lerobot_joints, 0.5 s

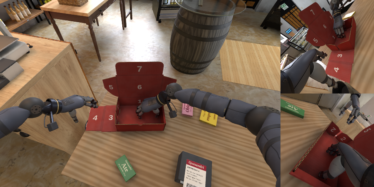R joints 54 30 -82 80 -88 48 124, 484 -42 817, 1 1 -100, -5 100 1, 72, tips 16 1 124, 21 88 125, 4 88 125, -13 90 122, -27 91 108. L joints 15 68 -39 110 83 -33 -29, 457 262 899, 12 -14 -98, -64 74 -18, 96, tips 16 9 124, 21 -103 125, 4 -103 126, -12 -98 123, -27 -97 106. Torso joints 775. Base. Head 0 52. Camera 121 1 1480, 62 0 -79, 0 -100 0
{"right_j1.pos": 53.7, "right_j2.pos": 29.8, "right_j3.pos": -82.3, "right_j4.pos": 80.3, "right_j5.pos": -88.1, "right_j6.pos": 48.4, "right_j7.pos": 123.6, "right_grip.pos": 75, "right_thumb_x.pos": 15.7, "right_thumb_y.pos": 1.3, "right_thumb_z.pos": 124.2, "right_index_x.pos": 21.0, "right_index_y.pos": 88.4, "right_index_z.pos": 125.2, "right_middle_x.pos": 4.0, "right_middle_y.pos": 87.9, "right_middle_z.pos": 124.8, "right_ring_x.pos": -12.8, "right_ring_y.pos": 89.5, "right_ring_z.pos": 122.0, "right_little_x.pos": -27.3, "right_little_y.pos": 91.5, "right_little_z.pos": 108.4, "left_j1.pos": 15.0, "left_j2.pos": 67.9, "left_j3.pos": -39.1, "left_j4.pos": 109.7, "left_j5.pos": 83.4, "left_j6.pos": -33.0, "left_j7.pos": -29.2, "left_grip.pos": 100, "left_thumb_x.pos": 16.2, "left_thumb_y.pos": 9.1, "left_thumb_z.pos": 124.0, "left_index_x.pos": 21.2, "left_index_y.pos": -103.1, "left_index_z.pos": 125.1, "left_middle_x.pos": 3.8, "left_middle_y.pos": -103.2, "left_middle_z.pos": 125.8, "left_ring_x.pos": -12.0, "left_ring_y.pos": -97.9, "left_ring_z.pos": 123.2, "left_little_x.pos": -27.2, "left_little_y.pos": -97.4, "left_little_z.pos": 105.8, "t1.pos": 774.9, "forward.pos": 0.0, "left.pos": 0.0, "turn_left.pos": 0.0, "pan.pos": 0.0, "tilt.pos": 52.1}

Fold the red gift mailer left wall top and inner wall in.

{"right_j1.pos": 52.2, "right_j2.pos": 29.5, "right_j3.pos": -81.9, "right_j4.pos": 78.0, "right_j5.pos": -86.6, "right_j6.pos": 48.1, "right_j7.pos": 120.6, "right_grip.pos": 71, "right_thumb_x.pos": 14.7, "right_thumb_y.pos": 5.6, "right_thumb_z.pos": 124.8, "right_index_x.pos": 20.5, "right_index_y.pos": 87.9, "right_index_z.pos": 125.3, "right_middle_x.pos": 4.0, "right_middle_y.pos": 89.4, "right_middle_z.pos": 124.8, "right_ring_x.pos": -12.7, "right_ring_y.pos": 89.3, "right_ring_z.pos": 121.3, "right_little_x.pos": -27.3, "right_little_y.pos": 91.5, "right_little_z.pos": 108.6, "left_j1.pos": 15.6, "left_j2.pos": 65.8, "left_j3.pos": -37.3, "left_j4.pos": 103.8, "left_j5.pos": 98.9, "left_j6.pos": -37.6, "left_j7.pos": -49.0, "left_grip.pos": 76, "left_thumb_x.pos": 15.0, "left_thumb_y.pos": -6.1, "left_thumb_z.pos": 124.5, "left_index_x.pos": 21.2, "left_index_y.pos": -90.9, "left_index_z.pos": 125.6, "left_middle_x.pos": 3.8, "left_middle_y.pos": -93.1, "left_middle_z.pos": 125.4, "left_ring_x.pos": -12.2, "left_ring_y.pos": -93.2, "left_ring_z.pos": 121.7, "left_little_x.pos": -27.7, "left_little_y.pos": -92.7, "left_little_z.pos": 108.2, "t1.pos": 773.9, "forward.pos": 0.0, "left.pos": 0.0, "turn_left.pos": 0.0, "pan.pos": 0.1, "tilt.pos": 52.0}
